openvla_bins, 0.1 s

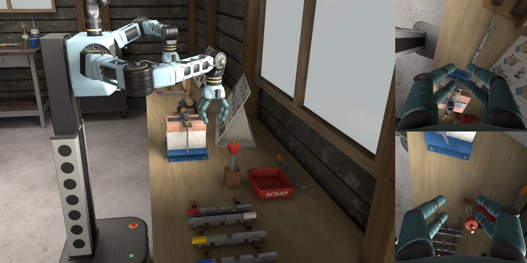R 57 -53 1324, -1 93 38, 93 -13 35, 54, tips 18 -35 131, 19 35 131, -19 35 131, -19 -35 131. L -131 -265 1724, 2 93 37, 88 -19 44, 18, tips 19 17 131, 19 -18 131, -19 -17 131, -19 17 131. Base. Camera 677, 0 -93 -37

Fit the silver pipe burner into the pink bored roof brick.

138 133 117 128 102 118 127 128 128 128 128 128 128 128 128 128 128 128 128 121 118 142 128 100 116 41 128 128 128 128 128 128 128 128 128 128 128 128 128 128 128
